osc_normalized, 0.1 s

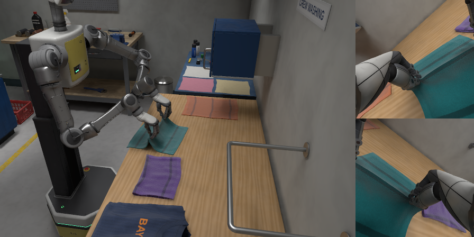R 562 -138 885, 5 -1 -100, 99 -13 5, 0, tips 17 40 135, 25 53 135, 6 54 135, -11 52 132. L 591 66 886, 5 -1 -100, -99 13 -5, 0, tips 17 -43 135, 27 -55 136, 6 -57 136, -12 -52 132. Base. Camera 877 -1391 1749, -12 85 -51, 99 14 1

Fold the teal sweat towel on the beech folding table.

[0.025, 0.004, 0.072, 0.001, -0.028, 0.013, 1.00, 0.000, 0.000, 0.000, 0.000, 0.000, 0.000, 0.000, 0.000, 0.000, 0.000, 0.000, 0.000, 0.007, 0.005, 0.071, -0.004, -0.026, 0.010, 1.00, 0.000, 0.000, 0.000, 0.000, 0.000, 0.000, 0.000, 0.000, 0.000, 0.000, 0.000, 0.000, 0.000, 0.000, 0.000]
